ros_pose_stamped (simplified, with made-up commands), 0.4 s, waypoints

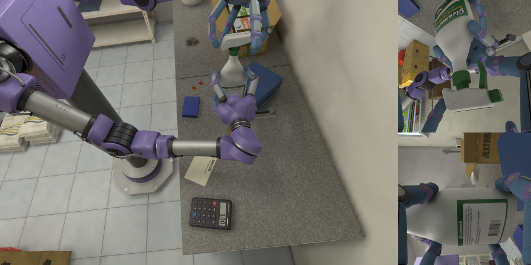R 691 -105 224, -10 99 -7, -70 -12 -71, 132, tips 0 -72 180, 82 -3 179, -3 80 179, -69 0 179. L 696 -102 382, -21 -59 -78, 94 9 -33, 98, tips 0 59 178, 135 0 166, -1 -58 178, -134 0 167. Camera 643 -638 803, -9 49 -86, 100 3 -9
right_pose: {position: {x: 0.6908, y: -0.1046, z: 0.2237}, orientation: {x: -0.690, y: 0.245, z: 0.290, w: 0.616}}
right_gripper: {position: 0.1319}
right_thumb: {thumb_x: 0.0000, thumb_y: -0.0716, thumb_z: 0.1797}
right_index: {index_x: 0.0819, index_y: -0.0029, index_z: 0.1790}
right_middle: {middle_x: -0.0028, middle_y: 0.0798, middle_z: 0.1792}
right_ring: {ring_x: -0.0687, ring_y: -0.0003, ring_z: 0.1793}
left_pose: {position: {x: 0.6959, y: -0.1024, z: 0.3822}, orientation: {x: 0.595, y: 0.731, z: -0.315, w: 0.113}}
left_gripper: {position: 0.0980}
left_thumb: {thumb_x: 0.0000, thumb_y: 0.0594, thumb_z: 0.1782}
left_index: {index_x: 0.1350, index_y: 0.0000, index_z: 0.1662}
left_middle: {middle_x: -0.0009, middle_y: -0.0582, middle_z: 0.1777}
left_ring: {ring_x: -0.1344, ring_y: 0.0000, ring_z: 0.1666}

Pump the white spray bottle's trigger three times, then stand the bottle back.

right_pose: {position: {x: 0.6906, y: -0.1044, z: 0.2262}, orientation: {x: -0.689, y: 0.245, z: 0.291, w: 0.616}}
right_gripper: {position: 0.1168}
right_thumb: {thumb_x: 0.0000, thumb_y: -0.0634, thumb_z: 0.1790}
right_index: {index_x: 0.0437, index_y: 0.0069, index_z: 0.1740}
right_middle: {middle_x: 0.0026, middle_y: 0.0437, middle_z: 0.1748}
right_ring: {ring_x: -0.0457, ring_y: 0.0014, ring_z: 0.1760}
left_pose: {position: {x: 0.6982, y: -0.1025, z: 0.3825}, orientation: {x: 0.594, y: 0.731, z: -0.315, w: 0.112}}
left_gripper: {position: 0.1011}
left_thumb: {thumb_x: 0.0000, thumb_y: 0.0608, thumb_z: 0.1787}
left_index: {index_x: 0.1456, index_y: 0.0000, index_z: 0.1576}
left_middle: {middle_x: -0.0001, middle_y: -0.0601, middle_z: 0.1786}
left_ring: {ring_x: -0.1449, ring_y: 0.0000, ring_z: 0.1586}
